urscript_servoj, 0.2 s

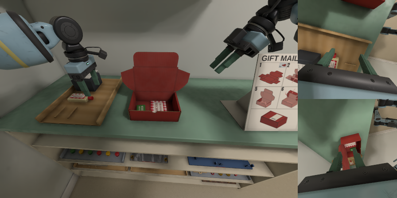R joints 149 40 -101 67 -47 90 -60, 599 -230 224, -1 50 -86, -100 0 1, 34. L joints 141 41 -96 82 104 -98 -49, 581 267 129, 0 -2 -100, -100 0 0, 76. Torso joints 331. Base. Camera 223 4 380, 76 4 -65, 5 -100 0
servoj([2.5982, 0.6967, -1.7582, 1.1658, -0.8189, 1.5682, -1.0416]) # right
rq_move(177) # right
servoj([2.4558, 0.7183, -1.6696, 1.4352, 1.8086, -1.7077, -0.8481]) # left
rq_move(80) # left
set_torso([0.331])
set_base([0.000, 0.000, 0.0000])

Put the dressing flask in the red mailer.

servoj([2.5988, 0.6958, -1.7582, 1.1647, -0.8188, 1.5693, -1.0416]) # right
servoj([2.4581, 0.7429, -1.7032, 1.3138, 1.7882, -1.7110, -0.9981]) # left
